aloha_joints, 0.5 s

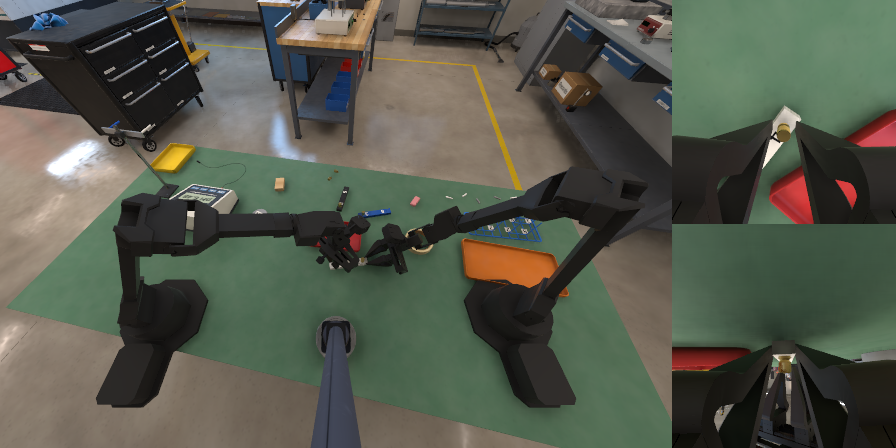R joints 47 16 137 107 42 -149, 224 -101 867, -12 82 -57, -99 -15 -1, 19. L joints 73 33 79 0 69 23, 207 5 884, 0 2 -100, 77 64 1, 21. Head 0 55. Camera -88 0 1508, 57 0 -82, 0 -100 0
[1.267, 0.570, 1.381, -0.007, 1.208, 0.397, 0.31, 0.821, 0.283, 2.388, 1.873, 0.740, -2.596, 0.29, 0.000, 0.960]

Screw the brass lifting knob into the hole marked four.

[1.267, 0.570, 1.381, -0.004, 1.198, 1.511, 0.31, 0.821, 0.283, 2.388, 1.873, 0.740, -2.596, 0.14, -0.001, 0.960]
